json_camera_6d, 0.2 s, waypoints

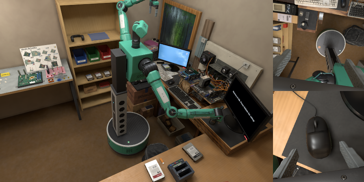R 709 268 1544, 24 42 88, 82 39 -41, 85. L 172 -808 1749, -5 77 64, 43 59 -68, 110. Base. Camera 2068, 5 -77 -64
{"right": {"position": [0.709, 0.268, 1.544], "rotation": [0.514, -0.819, 0.255, 0.825, 0.390, -0.409], "gripper": 0.085}, "left": {"position": [0.172, -0.808, 1.749], "rotation": [0.901, -0.241, 0.360, 0.430, 0.590, -0.683], "gripper": 0.110}, "base": [0.000, 0.000, 0.000]}

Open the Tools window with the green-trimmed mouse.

{"right": {"position": [0.714, 0.277, 1.559], "rotation": [0.510, -0.826, 0.240, 0.827, 0.394, -0.402], "gripper": 0.085}, "left": {"position": [0.172, -0.808, 1.749], "rotation": [0.902, -0.241, 0.359, 0.430, 0.590, -0.684], "gripper": 0.110}, "base": [0.000, 0.000, 0.001]}
